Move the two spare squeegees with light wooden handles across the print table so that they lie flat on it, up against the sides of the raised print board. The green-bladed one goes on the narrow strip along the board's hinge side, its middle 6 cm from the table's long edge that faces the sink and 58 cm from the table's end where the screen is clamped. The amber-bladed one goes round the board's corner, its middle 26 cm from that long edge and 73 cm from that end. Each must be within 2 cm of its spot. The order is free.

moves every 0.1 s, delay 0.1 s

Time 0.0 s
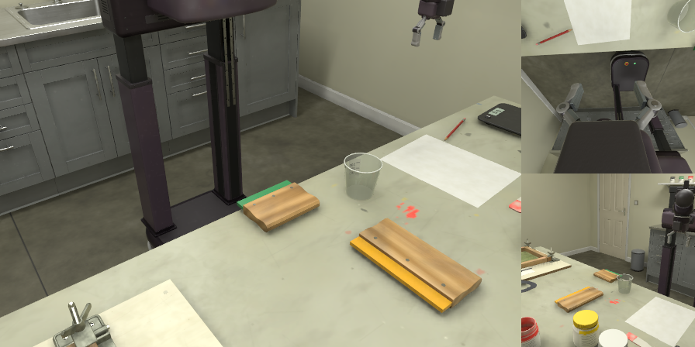C533 R600580521500600500419500441070e578531534

hold
R494500495
R484500488499500499500
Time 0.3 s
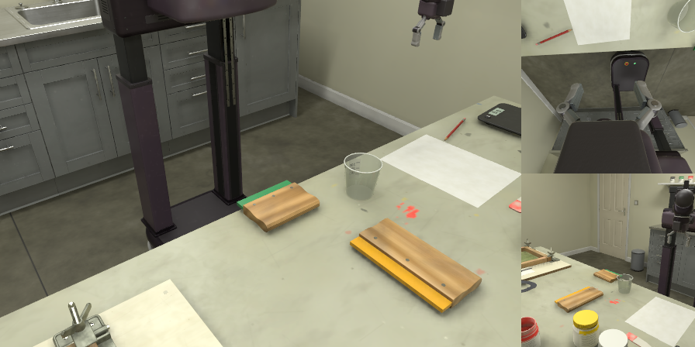C533 R600580521500600500419500441070e578531534

R473500479496500497500
R463499471493500495500
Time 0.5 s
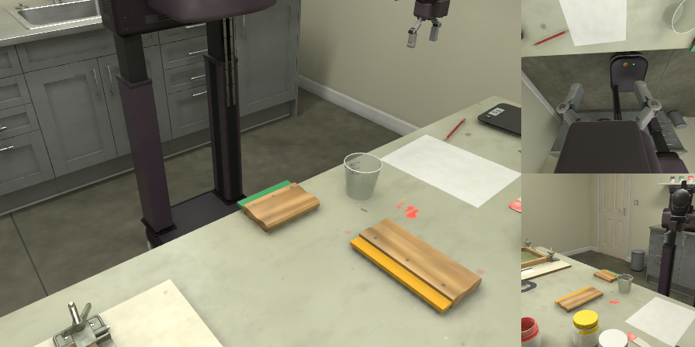C533 R595580517502600498419500441070e575531532

R459498468490500493500
R458496467487500491500
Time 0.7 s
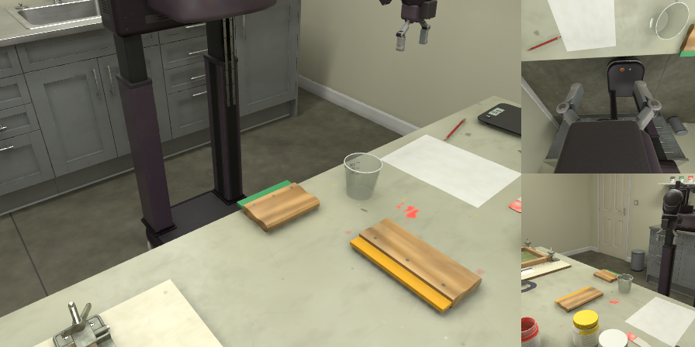C533 R587579511506600492419501441070e566531529

R458495467487500491500
R457494467488500492500
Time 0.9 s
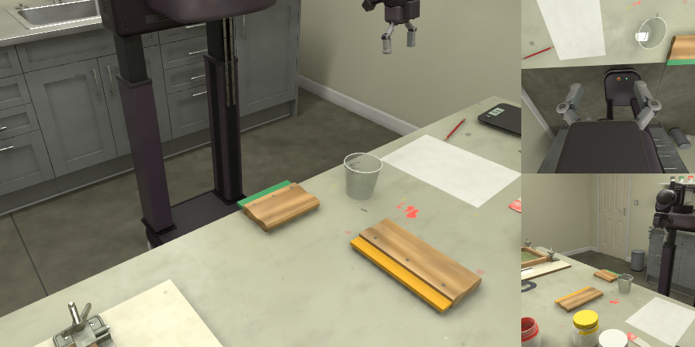C533 R577578503513598483419501441070e554531528

R458495467491500494500
R458496467494500497500
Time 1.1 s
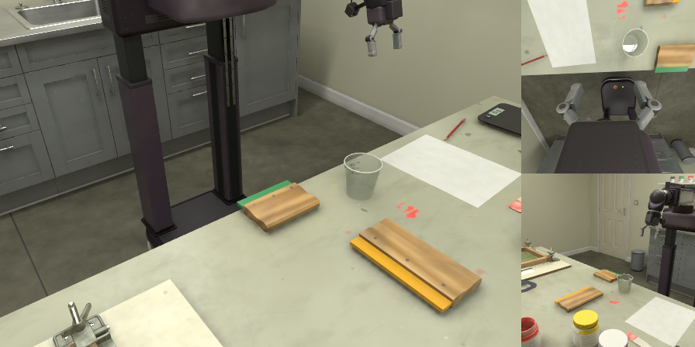C533 R568577496519595475419501441070e543531526

R458498467497500499500
R458499467
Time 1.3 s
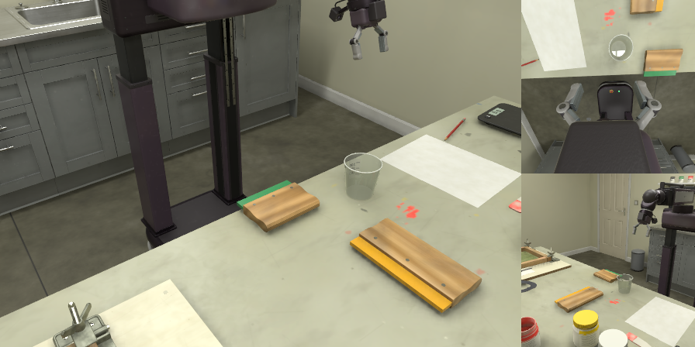C533 R559577489520594472419500441070e534531522

R458500466
R457500466
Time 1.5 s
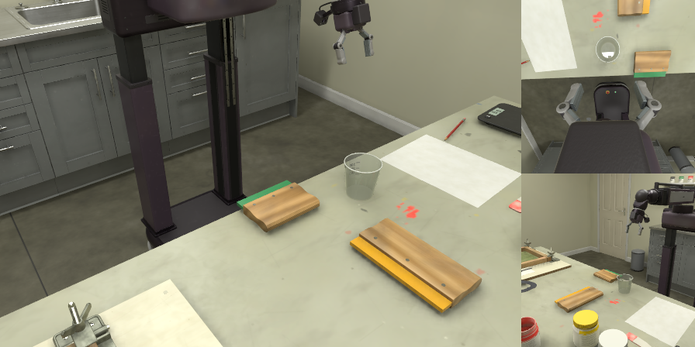C533 R549576482521594472419500441070e526531517

R457500467
R458500468
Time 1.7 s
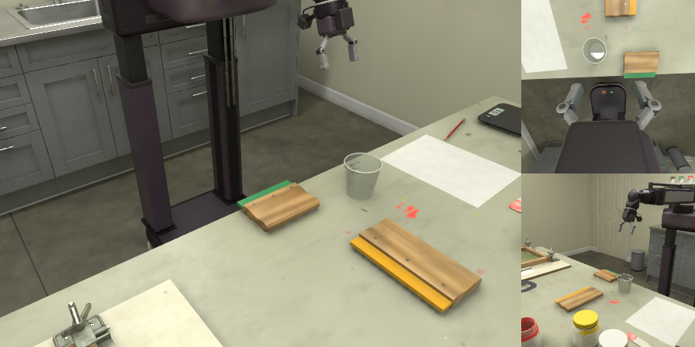C533 R540577474521594472419500441070e518531511

R457500467
R458500467
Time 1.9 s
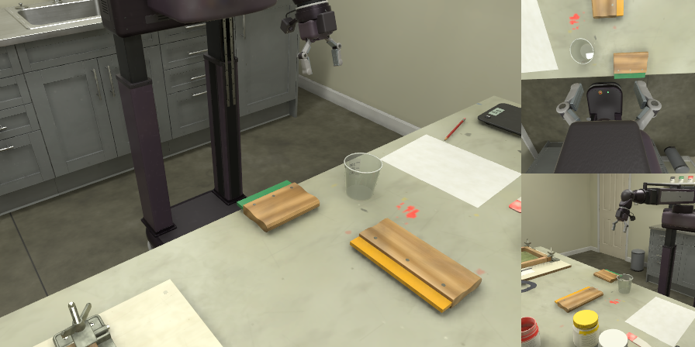C533 R530576467521594472419500441070e511531505

R463500470
R470500476500500500500
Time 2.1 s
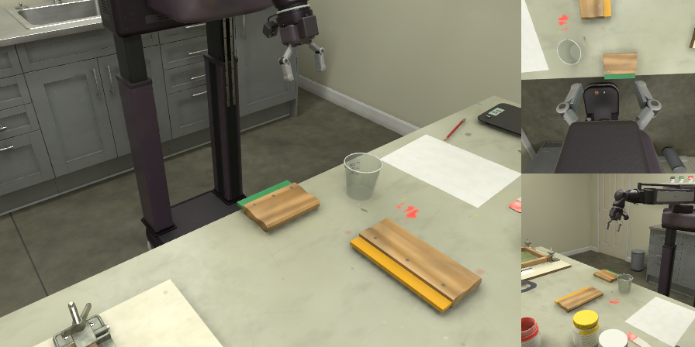C533 R521577460521594472419500441070e503531499

R482500486
R493500494
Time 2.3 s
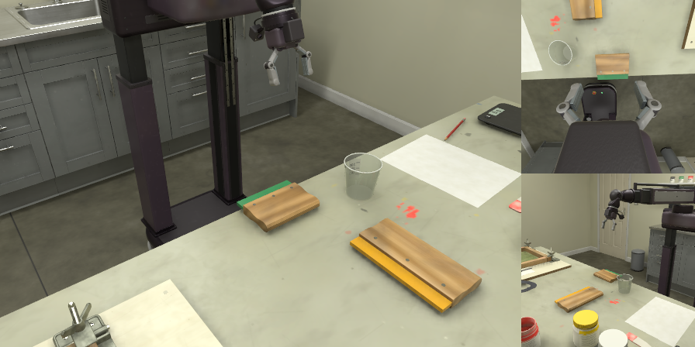C533 R515577456521594472419501441070e498531494

hold
hold
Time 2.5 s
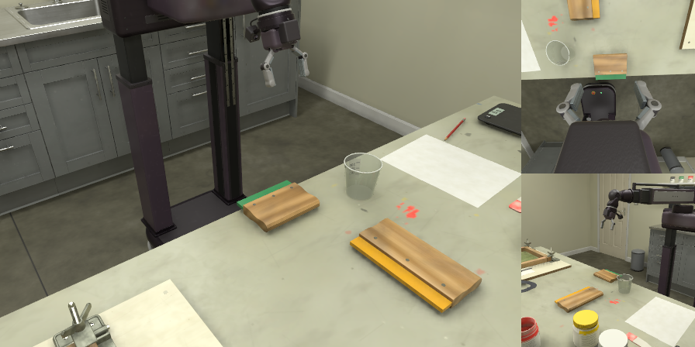C533 R514576455521594472419500441070e496531493

hold
R500501500
R500504500e500504501
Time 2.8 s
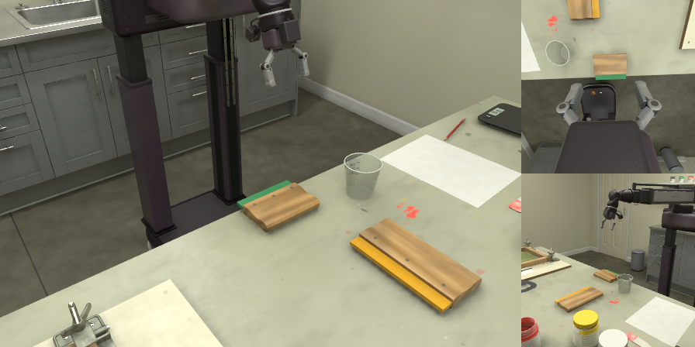C533 R514577455521594472419500441070e496531493

R500508500e500509501
R500513500e500513501
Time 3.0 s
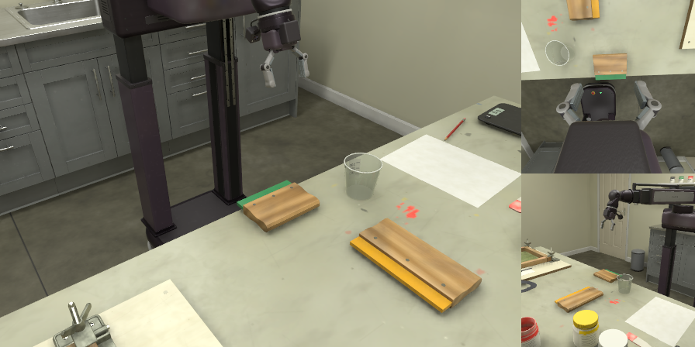C533 R514577455521594472419500441070e496531493

R500517500e500517501
R500521500e500520500
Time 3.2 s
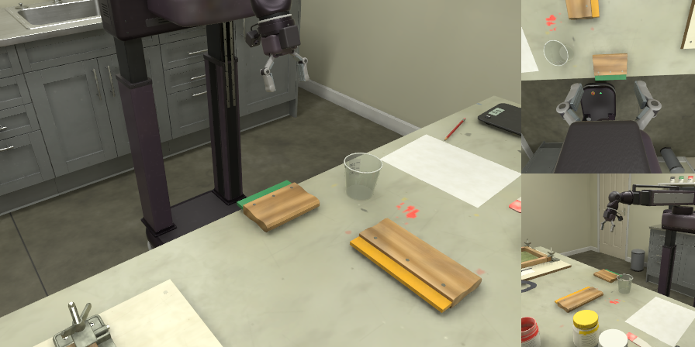C533 R514580455521594472419500441070e496534493

R500524500e501521499
R500528500e501522498
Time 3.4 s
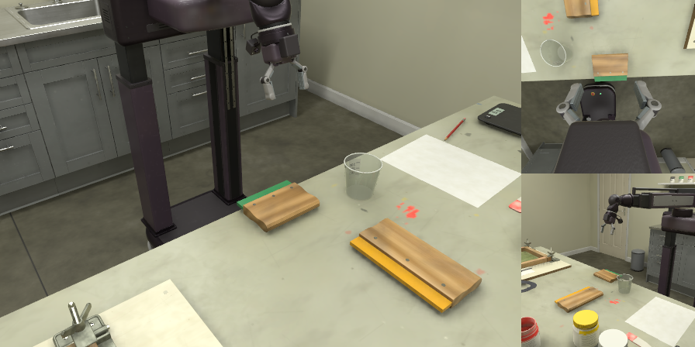C533 R514584455521594472419500441070e496539493

R500528500e501521498
R500527500e501521500
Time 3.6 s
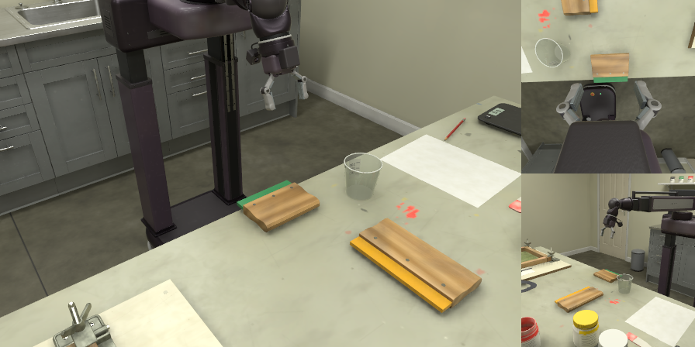C533 R514590455520594473419500441070e496544492

R500527500e500522500
R500527500e500522500
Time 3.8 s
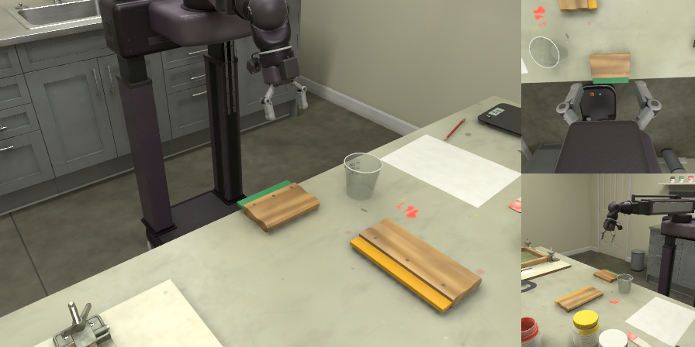C533 R514595455520594473419500441070e497549492

R500528500e501522500
R500528500e501522500
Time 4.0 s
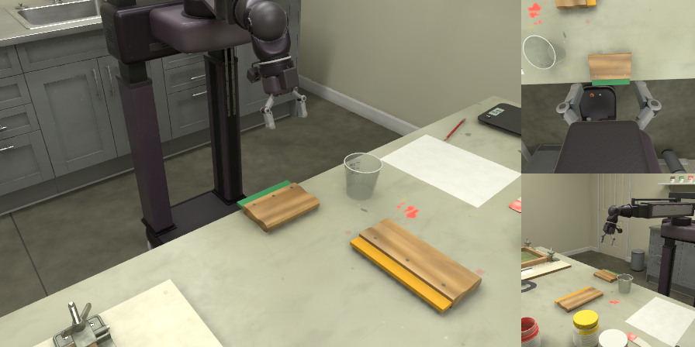C533 R514600455520594473419500441070e497554492

R500528500e500522500
R500528500e500522500
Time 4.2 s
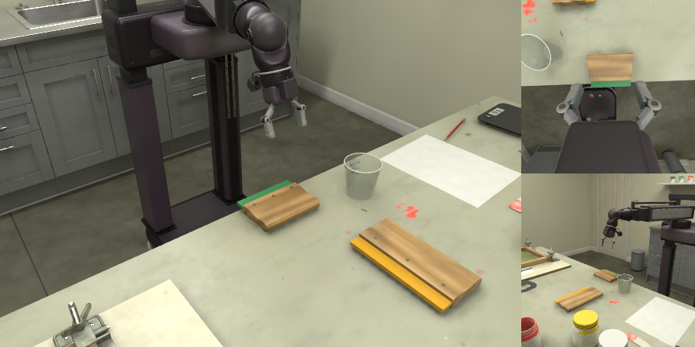C533 R514605455520594473419500441070e497559492

R500528499e500521500
R500528499e500522500
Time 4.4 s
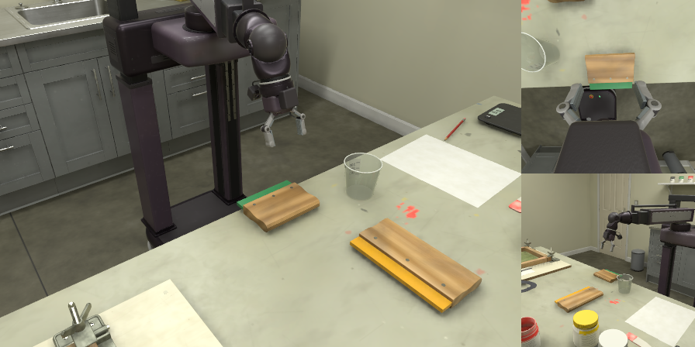C533 R514610455520594473419500441070e497564492

R500528500e500522500
R500528500e500522501
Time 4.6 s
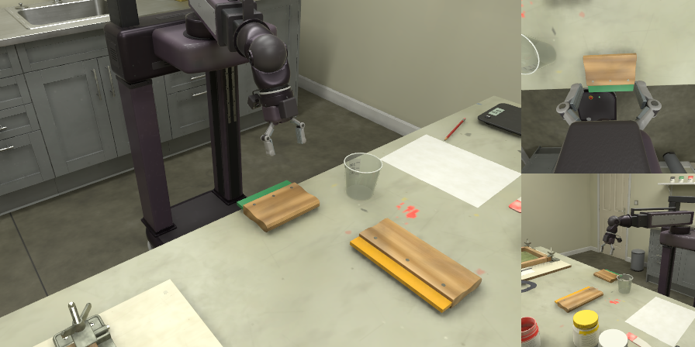C533 R514615455520594473419500441070e497569492

R500527500e500521501
R500527500e500521501
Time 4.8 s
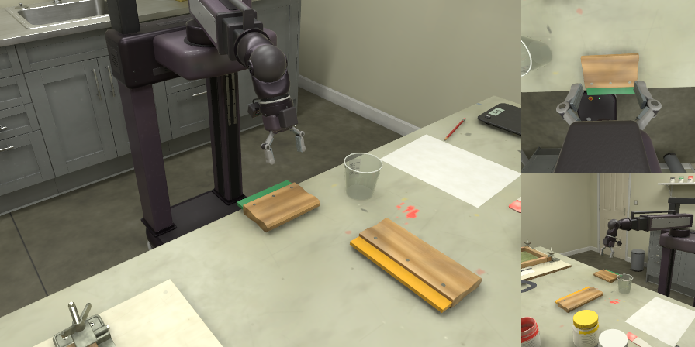C533 R514620455520594473419500441070e497574492

R500528500e500522500
R500528500e500522500
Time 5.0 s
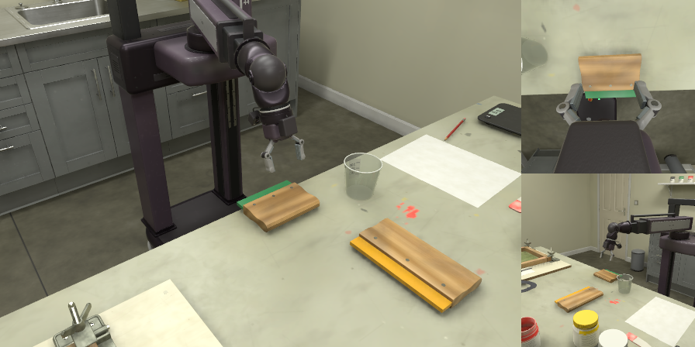C533 R514625455520594473419500441070e497579492

R500528500e500522500
R500527500e500522501
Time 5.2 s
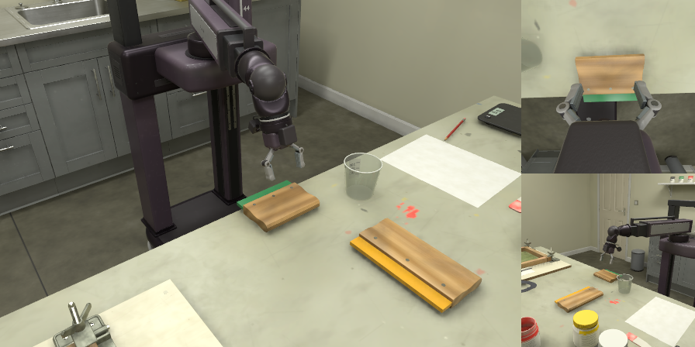C533 R514630455520594473419500441070e497584492

R500526500e500522501
R500527500e500521500
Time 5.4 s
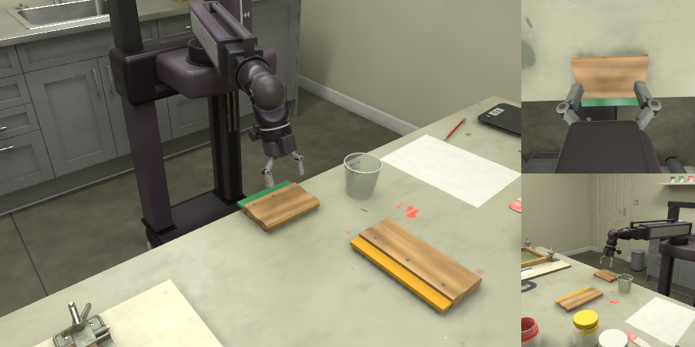C533 R514635455520594473419500441070e497589492

R500527500e500521500
R500525500e500522501
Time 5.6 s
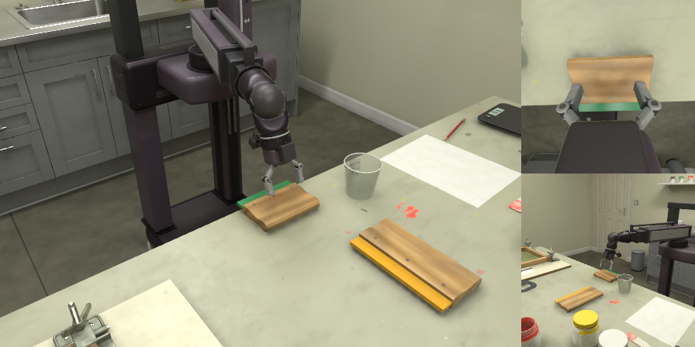C533 R514640455520594473419500441070e496594492

R500520500e499521503
R500515500e499516502
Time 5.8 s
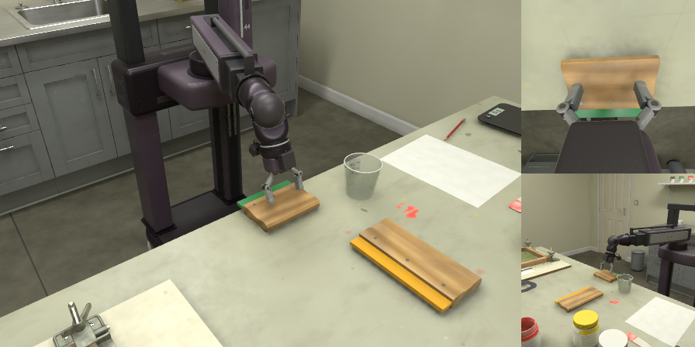C533 R514645455520594473419500441070e496599492

R500508500e500509501
R500503500e500503500
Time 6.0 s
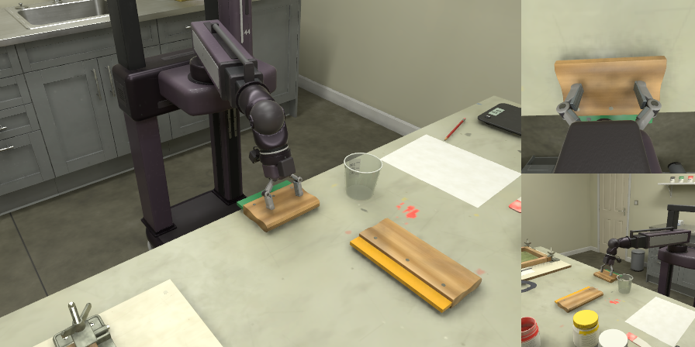C533 R514648455521594472419500441070e496602493

hold
hold
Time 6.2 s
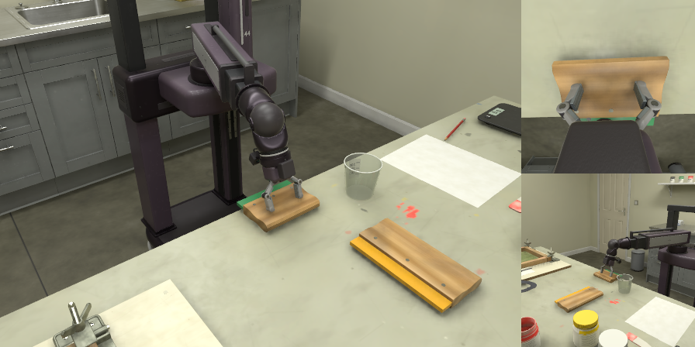C533 R514649455521594472419500441070e496603493

hold
R499500500501500501500
R494501500502500502500
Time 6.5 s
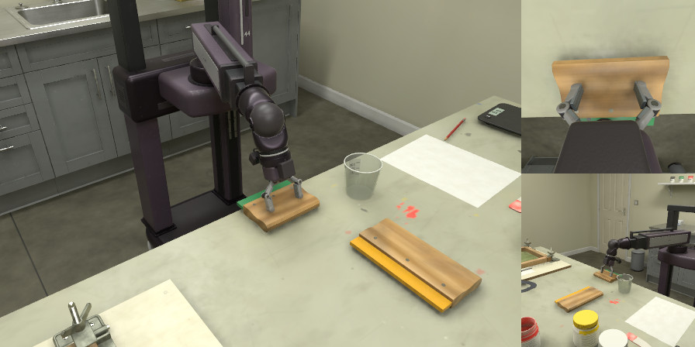C533 R514649455521594472419500441070e496603493

R488502498503500502500
R478502490
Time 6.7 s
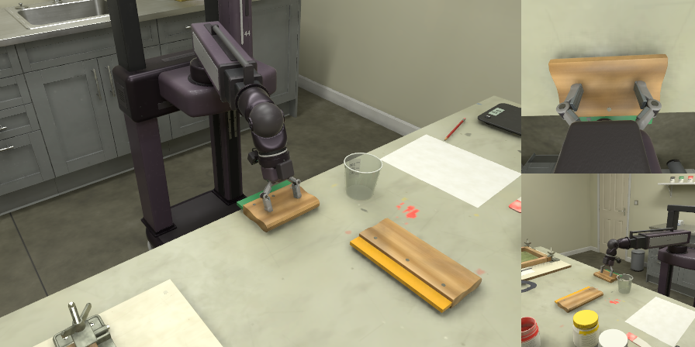C533 R512649455519595474419500441070e496603492

R470502480
R463501472
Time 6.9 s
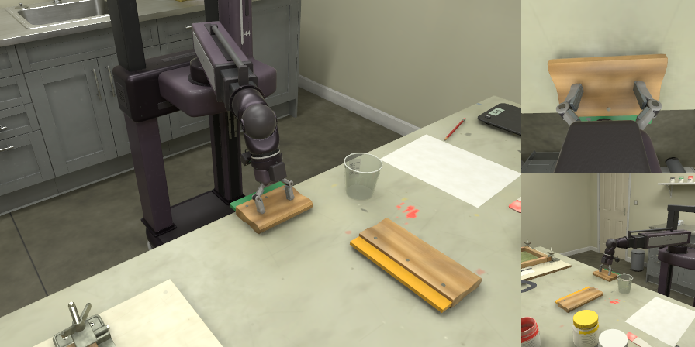C533 R507649453519595475419500441070e493603490

R460501468
R458501467
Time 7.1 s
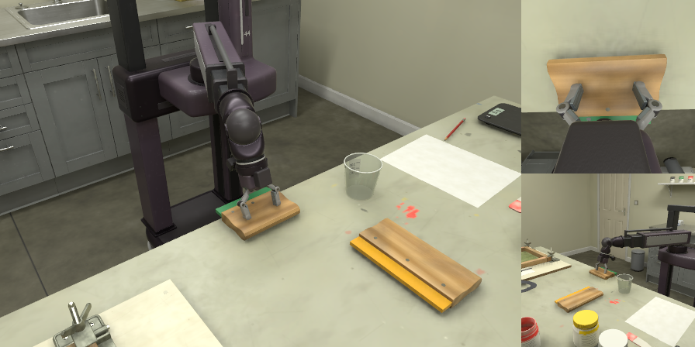C533 R499649447519595475419501441070e486603485

R458501467
R458501467
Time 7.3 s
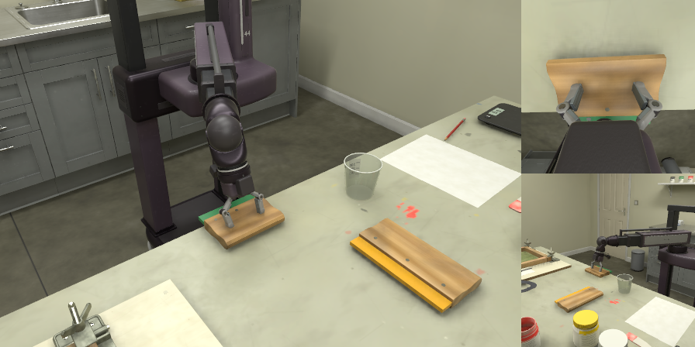C533 R490649440519595476419501441070e479603478

R459501468499501501500
R459501468
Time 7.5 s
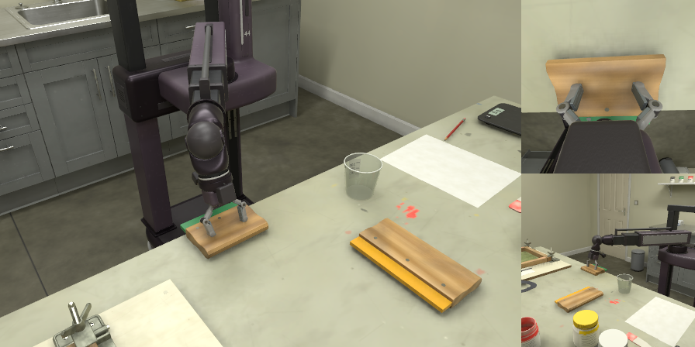C533 R481649433519595476419501441070e471603472

R458501467
R458501466
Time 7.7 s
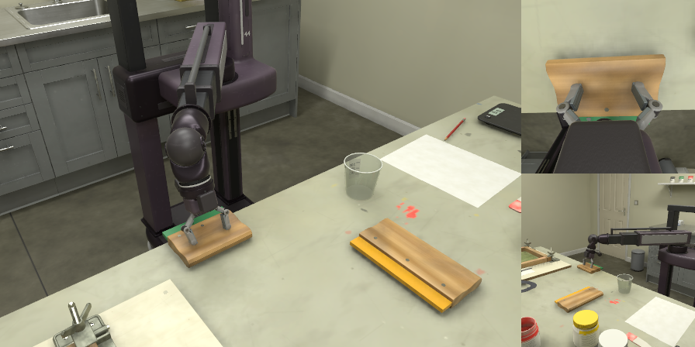C533 R472649427520595475419502441070e464603466

R457501466
R457501466
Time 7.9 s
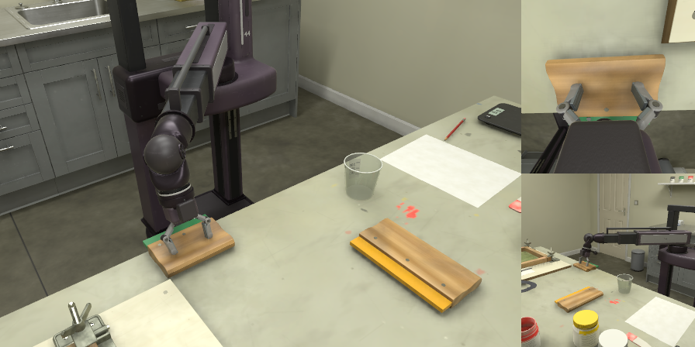C533 R463649420520595475419502441070e456603459

R457501467
R458501467
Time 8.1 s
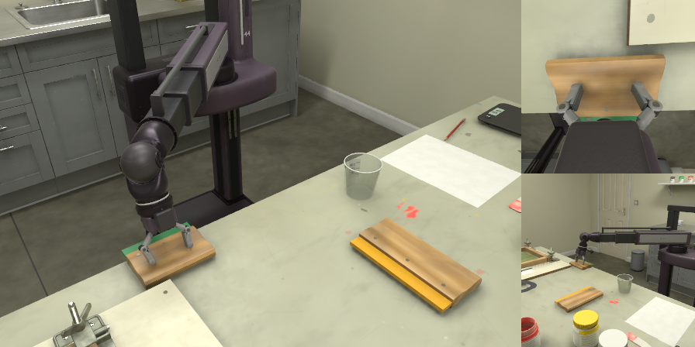C533 R454649414520595476419502442070e448603452

R459501467
R464501470
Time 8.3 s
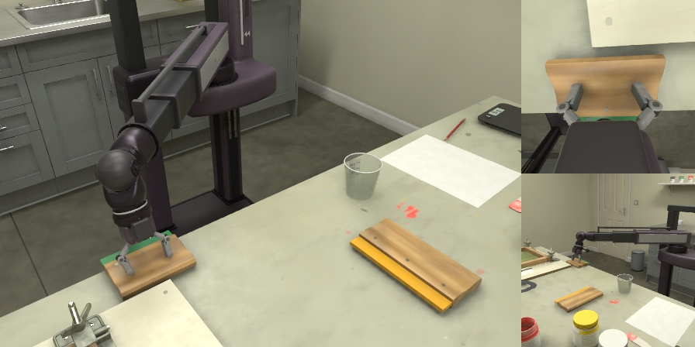C533 R445649407520595476419502441070e440603445

R470501473
R480501476
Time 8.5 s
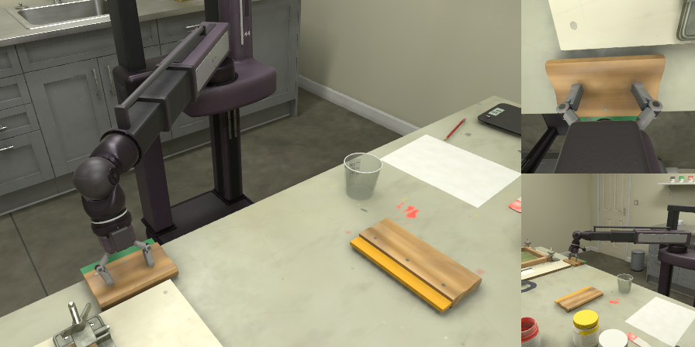C533 R438649401519595476419502441070e434603439

R489501478
R497501483
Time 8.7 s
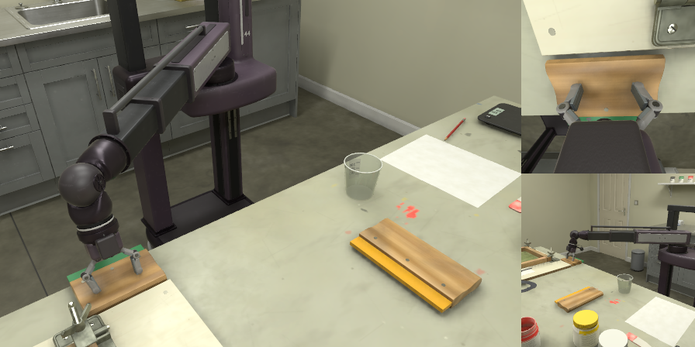C533 R434649397519595476419502442070e429603434

R502501487
R503501491499500501500
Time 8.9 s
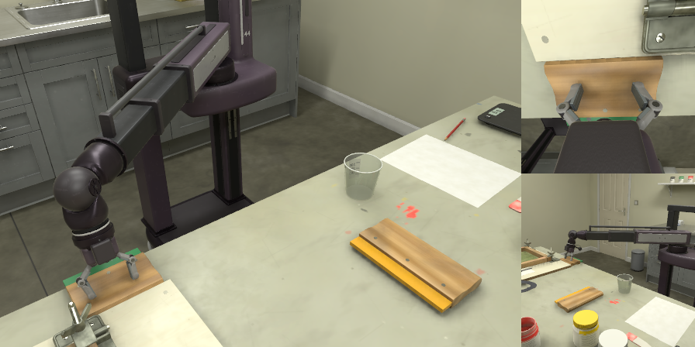C533 R434649394519595476419501441070e429603431

hold
hold
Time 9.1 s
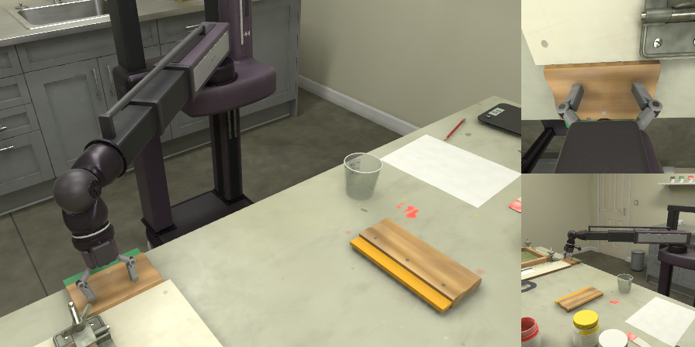C533 R434649393519595476419501441070e429603430

R502500496
R502495496e503494500
R502487496e503486500
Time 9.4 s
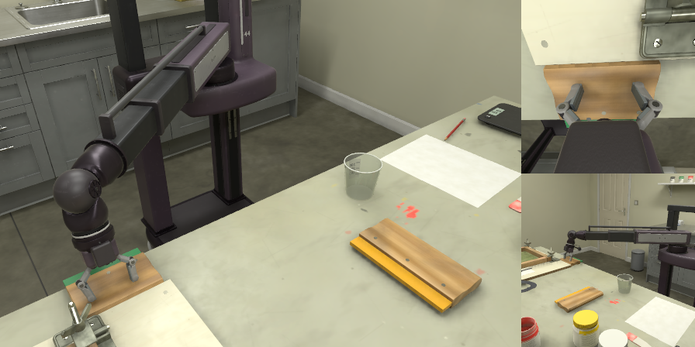C533 R434649393519595476419501441070e429603430

R501480499e502480501
R500479501e501480501
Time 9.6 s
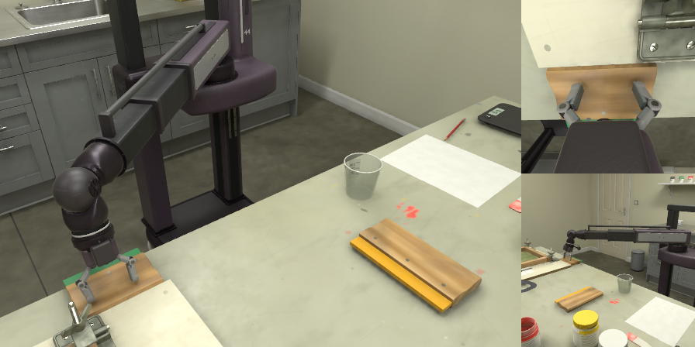C533 R435647392519595475419501441069e429601429

R500485500e501485501
R501494500
